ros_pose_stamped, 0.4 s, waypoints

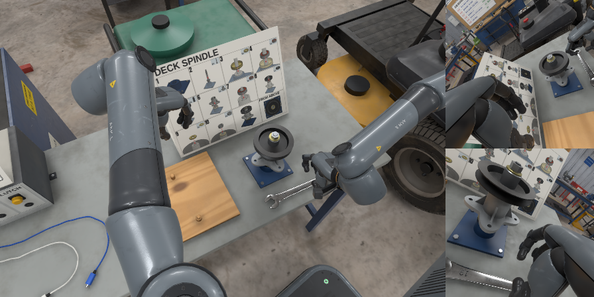R 427 -61 71, 8 6 -100, 88 -47 4, 15, tips 17 25 108, 26 69 110, 6 45 69, -13 40 62. L 662 217 286, -1 2 -100, -18 98 2, 34, tips 17 -22 123, 26 -72 125, 6 -72 124, -13 -40 67. Base. Camera 280 351 822, 43 -30 -85, -59 -81 -1
right_pose: {position: {x: 0.4270, y: -0.0611, z: 0.0715}, orientation: {x: -0.857, y: -0.513, z: -0.048, w: 0.003}}
right_gripper: {position: 0.0152}
right_thumb: {thumb_x: 0.0171, thumb_y: 0.0252, thumb_z: 0.1076}
right_index: {index_x: 0.0260, index_y: 0.0691, index_z: 0.1100}
right_middle: {middle_x: 0.0056, middle_y: 0.0447, middle_z: 0.0694}
right_ring: {ring_x: -0.0132, ring_y: 0.0404, ring_z: 0.0623}
left_pose: {position: {x: 0.6620, y: 0.2173, z: 0.2855}, orientation: {x: 0.090, y: -0.996, z: -0.009, w: 0.004}}
left_gripper: {position: 0.0338}
left_thumb: {thumb_x: 0.0171, thumb_y: -0.0215, thumb_z: 0.1231}
left_index: {index_x: 0.0258, index_y: -0.0717, index_z: 0.1250}
left_middle: {middle_x: 0.0056, middle_y: -0.0720, middle_z: 0.1244}
left_ring: {ring_x: -0.0131, ring_y: -0.0401, ring_z: 0.0666}
base: {forward: 0.0000, left: 0.0000, turn_left: 0.000}

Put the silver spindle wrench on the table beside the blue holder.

right_pose: {position: {x: 0.4202, y: -0.1071, z: 0.1397}, orientation: {x: -0.858, y: -0.512, z: -0.046, w: 0.003}}
right_gripper: {position: 0.0146}
right_thumb: {thumb_x: 0.0172, thumb_y: 0.0249, thumb_z: 0.1078}
right_index: {index_x: 0.0257, index_y: 0.0684, index_z: 0.1097}
right_middle: {middle_x: 0.0056, middle_y: 0.0437, middle_z: 0.0744}
right_ring: {ring_x: -0.0132, ring_y: 0.0404, ring_z: 0.0663}
left_pose: {position: {x: 0.6619, y: 0.2168, z: 0.2853}, orientation: {x: 0.090, y: -0.996, z: -0.009, w: 0.003}}
left_gripper: {position: 0.0337}
left_thumb: {thumb_x: 0.0173, thumb_y: -0.0216, thumb_z: 0.1231}
left_index: {index_x: 0.0254, index_y: -0.0718, index_z: 0.1249}
left_middle: {middle_x: 0.0056, middle_y: -0.0716, middle_z: 0.1244}
left_ring: {ring_x: -0.0134, ring_y: -0.0401, ring_z: 0.0663}
